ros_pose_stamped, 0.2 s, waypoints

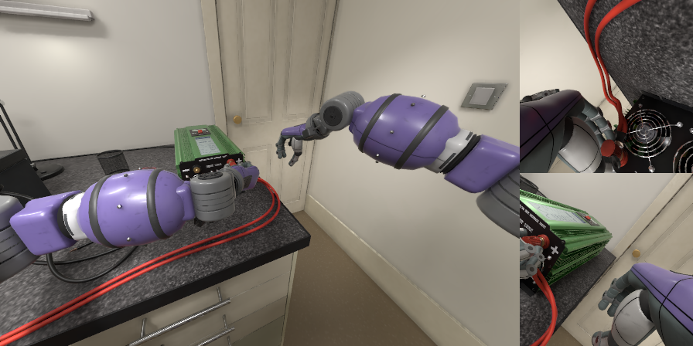R 709 -86 126, 23 10 -97, 81 53 25, 29, tips 15 25 124, 24 70 126, 6 69 125, -10 40 66. L 659 75 117, 91 41 -1, -37 85 38, 20, tips 16 -28 124, 24 -63 125, 6 -63 125, -10 -40 63. Base. Head 0 29. Camera 201 0 349, 88 0 -48, 0 -100 0
right_pose: {position: {x: 0.7092, y: -0.0864, z: 0.1262}, orientation: {x: 0.475, y: 0.871, z: 0.101, w: 0.079}}
right_gripper: {position: 0.0293}
right_thumb: {thumb_x: 0.0146, thumb_y: 0.0250, thumb_z: 0.1244}
right_index: {index_x: 0.0239, index_y: 0.0695, index_z: 0.1256}
right_middle: {middle_x: 0.0064, middle_y: 0.0690, middle_z: 0.1250}
right_ring: {ring_x: -0.0100, ring_y: 0.0404, ring_z: 0.0662}
left_pose: {position: {x: 0.6594, y: 0.0753, z: 0.1167}, orientation: {x: -0.010, y: 0.711, z: 0.276, w: 0.647}}
left_gripper: {position: 0.0199}
left_thumb: {thumb_x: 0.0157, thumb_y: -0.0280, thumb_z: 0.1238}
left_index: {index_x: 0.0237, index_y: -0.0630, index_z: 0.1250}
left_middle: {middle_x: 0.0060, middle_y: -0.0630, middle_z: 0.1253}
left_ring: {ring_x: -0.0099, ring_y: -0.0403, ring_z: 0.0631}
base: {forward: 0.0000, left: 0.0000, turn_left: 0.000}
head: {pan: 0.000, tilt: 0.498}

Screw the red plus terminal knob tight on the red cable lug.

right_pose: {position: {x: 0.7093, y: -0.0866, z: 0.1266}, orientation: {x: 0.475, y: 0.871, z: 0.101, w: 0.079}}
right_gripper: {position: 0.0295}
right_thumb: {thumb_x: 0.0147, thumb_y: 0.0256, thumb_z: 0.1244}
right_index: {index_x: 0.0239, index_y: 0.0696, index_z: 0.1256}
right_middle: {middle_x: 0.0064, middle_y: 0.0684, middle_z: 0.1250}
right_ring: {ring_x: -0.0100, ring_y: 0.0404, ring_z: 0.0663}
left_pose: {position: {x: 0.6592, y: 0.0747, z: 0.1156}, orientation: {x: -0.121, y: 0.697, z: 0.166, w: 0.686}}
left_gripper: {position: 0.0166}
left_thumb: {thumb_x: 0.0153, thumb_y: -0.0298, thumb_z: 0.1242}
left_index: {index_x: 0.0236, index_y: -0.0615, index_z: 0.1249}
left_middle: {middle_x: 0.0060, middle_y: -0.0604, middle_z: 0.1252}
left_ring: {ring_x: -0.0100, ring_y: -0.0404, ring_z: 0.0666}
base: {forward: 0.0001, left: 0.0000, turn_left: 0.000}
